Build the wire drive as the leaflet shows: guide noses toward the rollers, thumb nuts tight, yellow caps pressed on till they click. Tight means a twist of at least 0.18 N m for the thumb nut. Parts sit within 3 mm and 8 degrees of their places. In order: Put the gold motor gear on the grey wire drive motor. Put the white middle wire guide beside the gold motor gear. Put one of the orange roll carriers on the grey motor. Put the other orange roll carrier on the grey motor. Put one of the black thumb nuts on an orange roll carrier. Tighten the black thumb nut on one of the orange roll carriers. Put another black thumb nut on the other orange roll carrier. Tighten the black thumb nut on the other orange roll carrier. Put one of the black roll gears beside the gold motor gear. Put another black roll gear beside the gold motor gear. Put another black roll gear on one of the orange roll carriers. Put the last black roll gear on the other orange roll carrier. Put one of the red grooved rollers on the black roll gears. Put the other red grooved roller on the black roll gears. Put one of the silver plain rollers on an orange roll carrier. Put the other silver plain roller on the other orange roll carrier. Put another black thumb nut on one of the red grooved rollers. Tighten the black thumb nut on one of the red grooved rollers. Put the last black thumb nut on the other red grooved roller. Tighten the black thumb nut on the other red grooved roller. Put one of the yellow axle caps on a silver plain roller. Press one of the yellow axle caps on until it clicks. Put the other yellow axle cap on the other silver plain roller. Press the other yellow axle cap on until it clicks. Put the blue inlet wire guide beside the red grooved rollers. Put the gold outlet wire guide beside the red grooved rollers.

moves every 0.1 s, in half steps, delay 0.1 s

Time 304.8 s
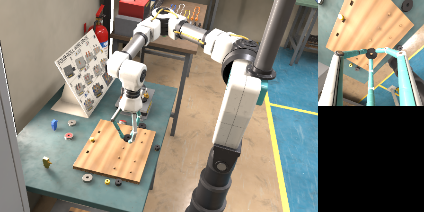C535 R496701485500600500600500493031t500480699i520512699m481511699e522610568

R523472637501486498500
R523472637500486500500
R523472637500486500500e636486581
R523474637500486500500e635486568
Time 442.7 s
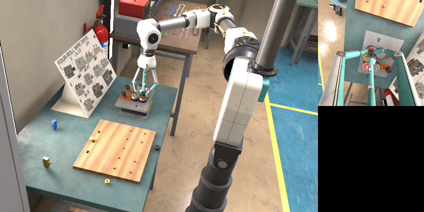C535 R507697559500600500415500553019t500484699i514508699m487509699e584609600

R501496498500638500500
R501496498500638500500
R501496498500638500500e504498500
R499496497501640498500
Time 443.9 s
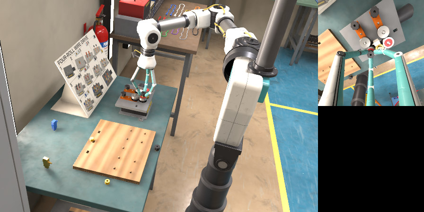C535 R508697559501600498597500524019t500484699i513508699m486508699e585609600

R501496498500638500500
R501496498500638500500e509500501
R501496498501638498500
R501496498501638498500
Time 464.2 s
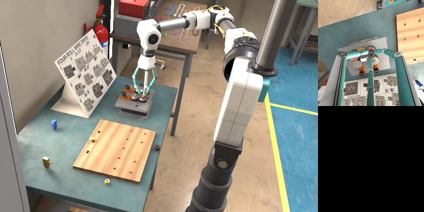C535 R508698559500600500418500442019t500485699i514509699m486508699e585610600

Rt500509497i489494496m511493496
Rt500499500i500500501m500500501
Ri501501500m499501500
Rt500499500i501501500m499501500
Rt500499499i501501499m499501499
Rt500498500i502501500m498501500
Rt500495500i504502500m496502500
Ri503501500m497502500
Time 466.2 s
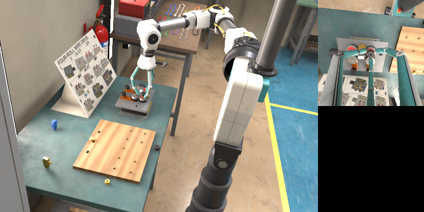C535 R507697559500600499456499410032t500477700i520511699m481511700e585610600

R502498497500376500500
R502498497500376500500
R502496497500376500500
R501496498502378501500
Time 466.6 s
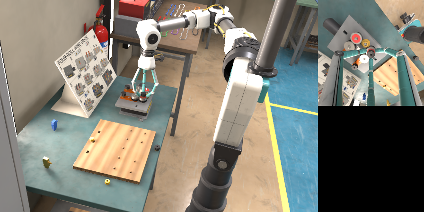C535 R508698559500600499515499401032t500477700i520511699m481511700e584609600

R499498497502398501500
R500498496500434500500
hold
hold
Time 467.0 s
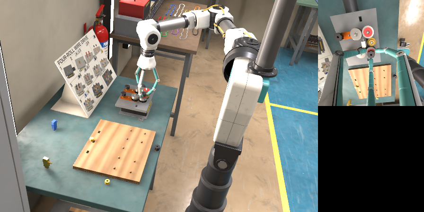C535 R507697559500600500568500427032t500477700i520511699m481511700e584610600

hold
hold
R501498498t500503500i498499500m503498500
Rt500505500i496498500m505497500
Rt500505500i496498500
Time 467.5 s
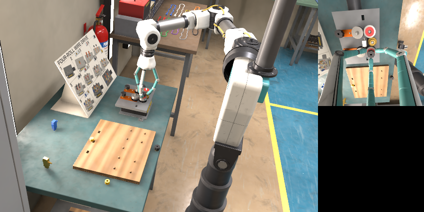C535 R507697559501600500571499430031t500478700i519511699m481511700e584610600

Rt500505500i496498500m505497500
Rt500505500i496498500m501500500
Rt500502499i498499499m503498499
Rt500507497i491495497m510494496
Rt500512495i485491494m517490493
hold
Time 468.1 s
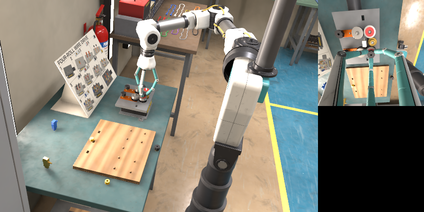C535 R507698559501600500571499430020t500485699i514509699m486509699e584610600

Rm515490494
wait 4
R501496498502504501500
R501496498502516501500
R501496498502532501500e506492502
R501496498500546500500
R501496498500552500500
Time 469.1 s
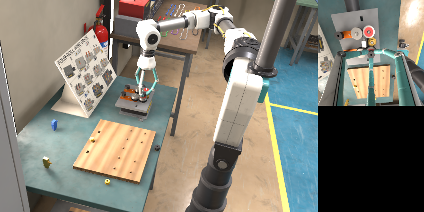C535 R507698559500600500566500425020t500485699i514509699m486509699e584610600

R501496498500552500500t500512496i484490493m516488493
R502496497500552500500t500510497i486491494m514489494
R502496497502552501500
R502496497502552501500t500512496i484490493m516488493
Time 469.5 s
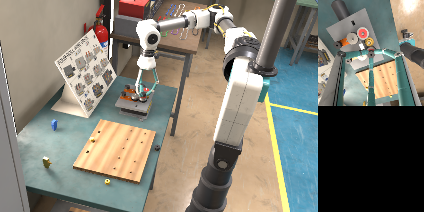C535 R507698559500600500541499409019t500485699i514508699m486509699e584609600

R501496498503552499500t500510497i486492495m514489494
R501496498501552498500
R501496498500552500500
R501496498500554500500t500511497i485491494m515488494
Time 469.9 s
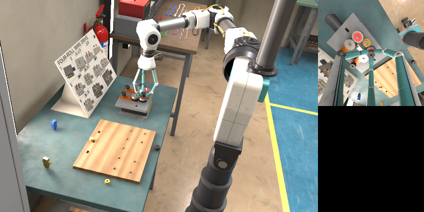C535 R507698559501600500513500401020t500485699i514508699m486509699e584610600

R501496498500554500500t500510497i486492495m514489495
R501496498500554500500t500511497i485491494m515488494
R501496498500562500500t500513496i483490493m517487493
R501496498503570499500t500515495i480489492m519486492e503494502
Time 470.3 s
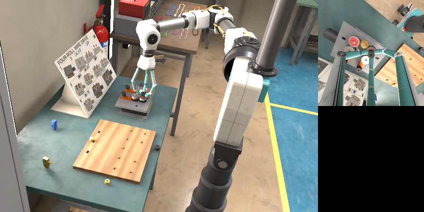C535 R507698559501600500482500402019t500485699i514508699m486509699e584610600

R501496498503578499500i479488491m519485491
R501496498503580499500
R501496498500582500500
R501496498500576500500
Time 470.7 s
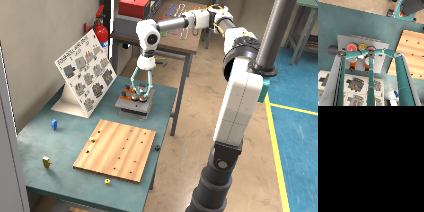C535 R507698559501600500444501417019t500485699i514508699m487509699e584609600

R501496498500556500500
hold
R502496497i477491492m517483492
hold
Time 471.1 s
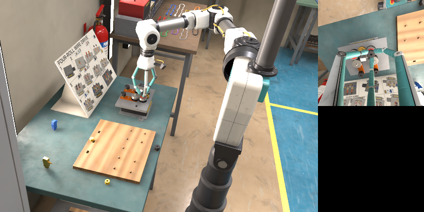C535 R507698559501600500419501441019t500485699i516506699m488510699e584610600

hold
Ri476492491m516482492
hold
hold
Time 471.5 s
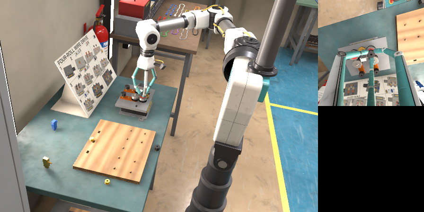C535 R507698559501600500419501442019t500485699i516507699m488509699e584610600

R503494495
hold
Ri476493491
hold
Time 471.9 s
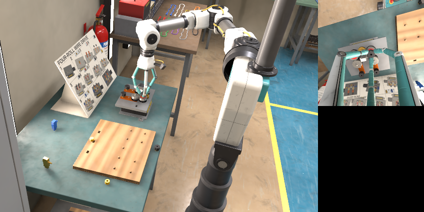C535 R507698559501600500419501442019t500485699i515507699m487509699e584610600

Rm516481491
hold
hold
Rt500508497i488496496m509491496
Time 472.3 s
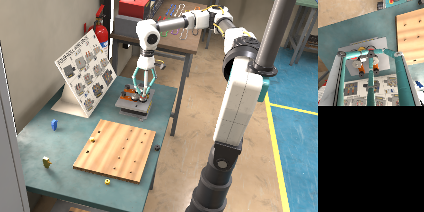C535 R507697559501600500419501442019t500485699i515507699m486508699e584610600

Rt500499500i500499500m502505501
Ri501500500m501505501
Rt500498500i501501500m500504500
Rt500498500i501501500m500504500
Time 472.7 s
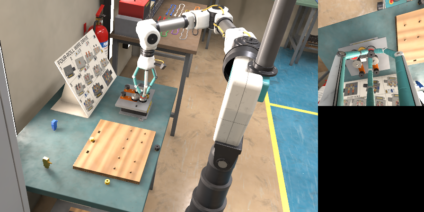C535 R508697559501600500419501442022t500483699i516508700m484507700e584610600

Rt500497500i502501500m499503500
Rt500497500i502501500m498503499
Ri502501500
Rt500498500i501501500m498501500
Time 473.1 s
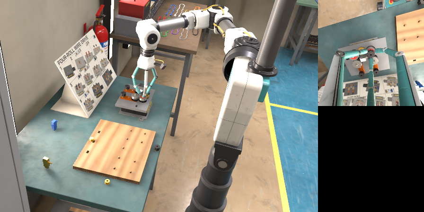C535 R508697559501600500418501442029t500479699i518510700m482511699e584610600

Ri501501500m499500500
hold
Ri500501500
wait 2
R501496498500480500500
R501496498500442500500
R501496498500408500500
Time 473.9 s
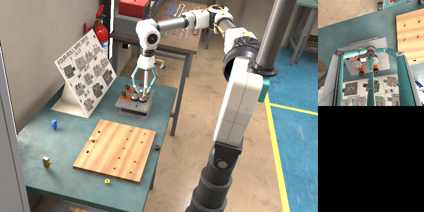C535 R508697559501600500420501441032t500478699i519511700m481512699e584610600

R502498497500388500500e506496502
R502498497498380499500
R500498496497378501500
R500498496497376501500
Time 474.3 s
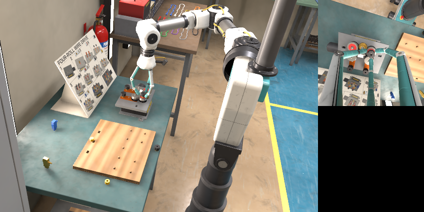C535 R508697559501600500464501407032t500478699i519511700m481512699e584609600

R501498498499376502500
R501498498500376500500
R502498497500378500500e502494501
R500496496500398500500
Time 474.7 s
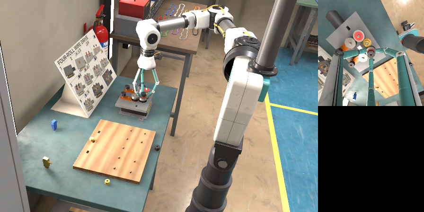C535 R508697559501600500532500405032t500478699i519511700m481512699e584610600

R502496497500434500500
R501496498
hold
hold
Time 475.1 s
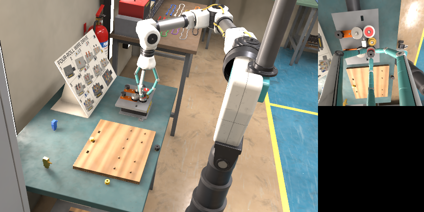C535 R508697559501600500571499429032t500478699i519511700m481512699e584609600

hold
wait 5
R500500496t500504500i495497500m504497500
R500502496
Rt500504500i495497500
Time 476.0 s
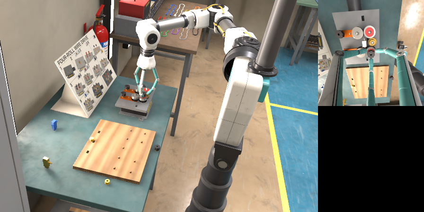C535 R507697559501600500571499430029t500479699i518510700m482511699e583609600

Rt500504500i499500499m504498500
Rt500504500m504498500
Rt500502499i495497498m503498499
Rt500506497i488492496m509494496
R501498498500504500500t500510496i483490494m514491494
R501498498500516500500
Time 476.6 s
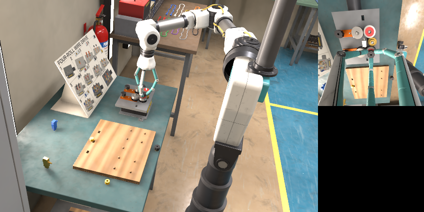C535 R507698559501600500571499430020t500484699i514509699m486508699e583609600

R499498497500532500500t500510497i486491495
R499498497500546500500
R501498498502552501500i485492495m512491495
R501498498502552501500
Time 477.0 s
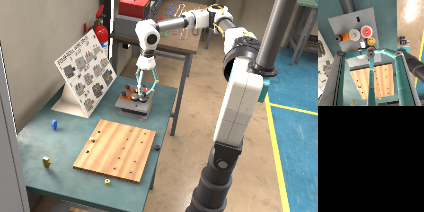C535 R507698559501600500558499418020t500484698i515507699m488510699e583609600

R501496498502552501500t500512496i480493493m511487494
R501496498500552500500t500513496i477493493m512484494
R503496499500552500500t500515495i475493491m514482492
R503498499500542500500i474494491
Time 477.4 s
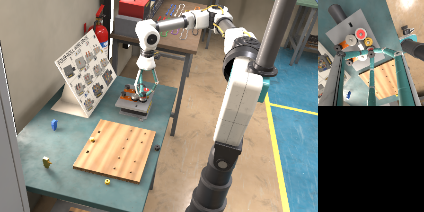C535 R507698559501600500528500404019t500484698i516505699m489511698e583610600

R504498498502532501500i474495491m513481492
R504498498502524501500i473496491m513483493
R505498496500520500500
R505498496500518500500
